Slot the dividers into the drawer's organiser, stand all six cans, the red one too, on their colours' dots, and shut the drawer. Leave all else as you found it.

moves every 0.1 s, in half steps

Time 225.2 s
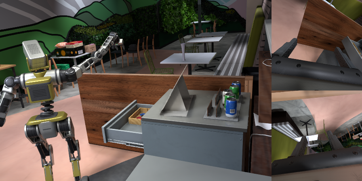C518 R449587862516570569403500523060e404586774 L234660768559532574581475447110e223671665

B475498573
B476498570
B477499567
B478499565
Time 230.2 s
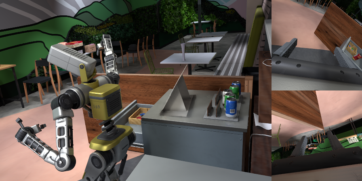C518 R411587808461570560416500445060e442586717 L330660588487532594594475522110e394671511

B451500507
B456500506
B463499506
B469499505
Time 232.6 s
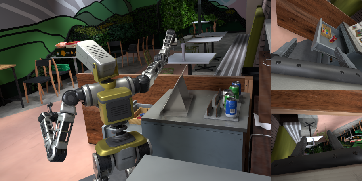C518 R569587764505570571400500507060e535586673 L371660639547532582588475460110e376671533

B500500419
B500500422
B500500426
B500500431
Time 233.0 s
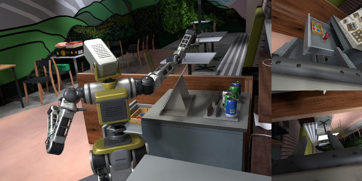C518 R608587732521570568405500530060e555586651 L387660656564532570577475441110e368671552

B500500436
B500500442
R499500502 B500500450
B500500457
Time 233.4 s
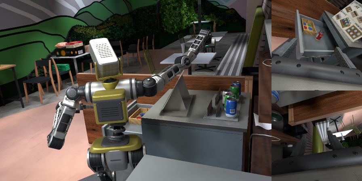C518 R632587705532570564411500545060e566586632 L400660666575533558566475429110e365671567

B500500465
R499498502 L498500499 B500500474
B500500483
R497500505 B500500491
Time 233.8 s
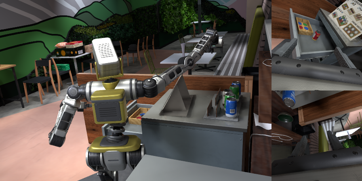C518 R640587692536570561414500551060e570586623 L406660669579533553561475425110e364671574

L498500499
R499500502
hold
hold
hold
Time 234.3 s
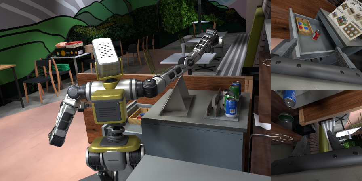C518 R640587692536570561414500551060e570586622 L406660669579532553561475425110e364671574

R497518501497496501500
R492540502493490503500
R489566502488484507500
R486584503484480509500
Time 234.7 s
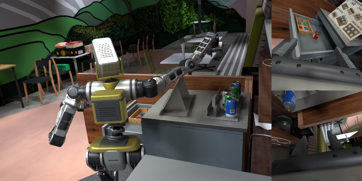C518 R638595693531574560411500546060e571591622 L406660669579532553561475425110e364671574

R485596497482478509500
R487602494481478507491
R492602490486488507500
R500602486489498505491
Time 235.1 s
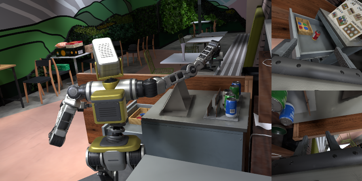C518 R636616692519582553406500533051e574600622 L406660669579532553561475425110e364671574

R504600479492504504500
R507598476493506503489
R507596471491506503500
R508596467491508503495
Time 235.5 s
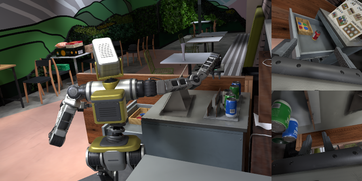C518 R637637687519586547407500537031e578615614 L406660669579532553561475425110e364671574

R503590463496508502500e518544440
R496578463499508502500
R489554469500508500500
R487532477501506498500
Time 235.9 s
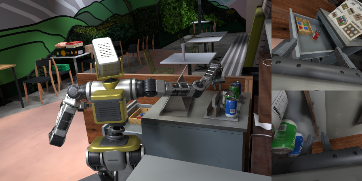C518 R637653680521587544409500542026e581623601 L406660669579532553561475425110e364670574

R490514486
R496504495502502501500
hold
hold
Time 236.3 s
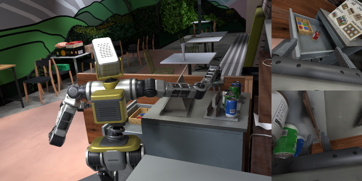C518 R635655678522587545410500544026e582624596 L406660669579532553561475425110e364670574

R504516508
R509532518500498500500
R512546525
R515548524498498499500
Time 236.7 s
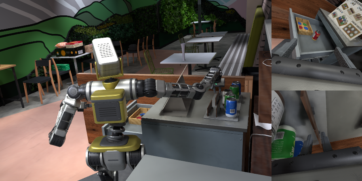C518 R637661681521587545410500544026e580626601 L406660669579532553561475425110e364670574

R512542522
R508532520
R505518511
hold
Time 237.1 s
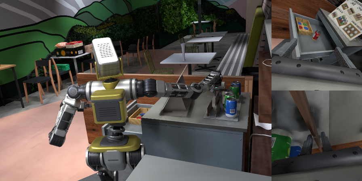C518 R639668685521587545410500543026e578628608 L406660669579532553561475425110e364670574

hold
R500500500500500500474
hold
hold
